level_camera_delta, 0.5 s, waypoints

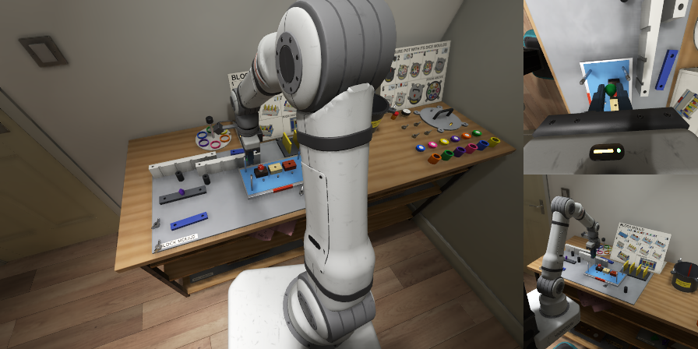R -44 537 513, 0 100 0, -31 0 95, 21. Base. Camera 678, 0 77 63, 100 0 0

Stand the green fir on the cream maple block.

R591537535500500499492 B500500500
